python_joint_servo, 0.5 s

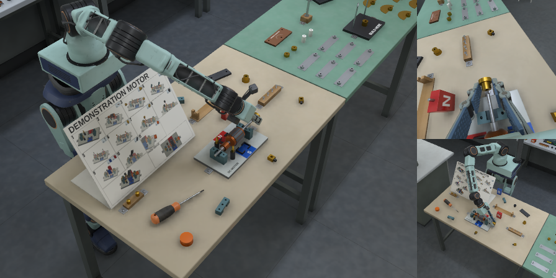R joints 22 70 44 88 -1 32 -92, 572 253 58, 0 65 -76, 100 0 0, 29. Torso joints 411. Base. Camera 1276 -914 1301, -43 56 -71, 79 61 0
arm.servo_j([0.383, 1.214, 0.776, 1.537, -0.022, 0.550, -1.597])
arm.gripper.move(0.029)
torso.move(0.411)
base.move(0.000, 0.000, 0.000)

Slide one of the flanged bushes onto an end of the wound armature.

arm.servo_j([0.383, 1.215, 0.770, 1.538, -0.023, 0.546, -1.595])
arm.gripper.move(0.000)
